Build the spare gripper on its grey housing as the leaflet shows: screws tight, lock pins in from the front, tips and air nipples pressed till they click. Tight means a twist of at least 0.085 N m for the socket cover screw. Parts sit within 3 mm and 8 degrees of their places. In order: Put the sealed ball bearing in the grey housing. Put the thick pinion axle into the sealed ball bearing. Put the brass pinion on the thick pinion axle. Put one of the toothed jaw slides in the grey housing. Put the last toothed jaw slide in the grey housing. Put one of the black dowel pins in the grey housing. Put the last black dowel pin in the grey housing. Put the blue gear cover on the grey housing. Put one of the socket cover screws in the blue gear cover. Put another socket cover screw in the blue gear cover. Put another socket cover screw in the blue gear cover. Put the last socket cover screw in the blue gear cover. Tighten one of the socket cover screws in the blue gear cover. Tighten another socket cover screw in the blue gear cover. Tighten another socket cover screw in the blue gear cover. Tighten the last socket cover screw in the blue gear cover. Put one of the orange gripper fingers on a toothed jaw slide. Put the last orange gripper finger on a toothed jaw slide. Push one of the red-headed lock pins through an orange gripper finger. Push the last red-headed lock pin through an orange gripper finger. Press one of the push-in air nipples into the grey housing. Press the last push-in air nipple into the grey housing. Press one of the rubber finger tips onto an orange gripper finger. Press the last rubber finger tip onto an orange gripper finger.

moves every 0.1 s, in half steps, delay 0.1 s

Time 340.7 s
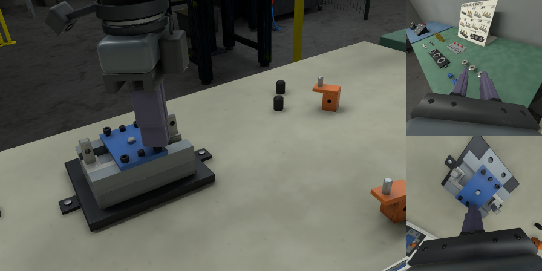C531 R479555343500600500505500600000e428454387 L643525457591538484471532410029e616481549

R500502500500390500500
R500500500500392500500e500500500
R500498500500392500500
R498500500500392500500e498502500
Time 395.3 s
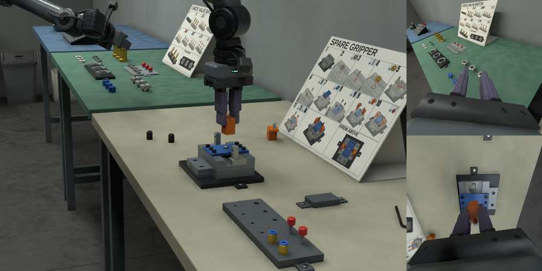C516 R508584557501600501410501456022e457494509 L430567749531538587584532456029e334523739

R512508468500514500500
R508508480
R504504490
R502502496
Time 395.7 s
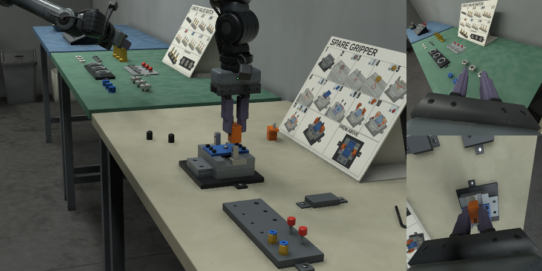C516 R511586549500600500405501468022e456496506 L430567749531538587584532456029e334523739

hold
hold
hold
R500504500
R500506500
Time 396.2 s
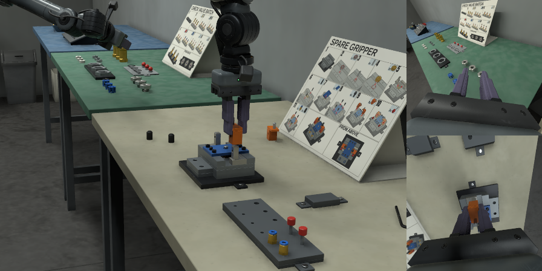C516 R511587549501600500405501467022e456496505 L430567749531538587584532456029e334523739

R500508500
R500508502
R500506502
R502504500
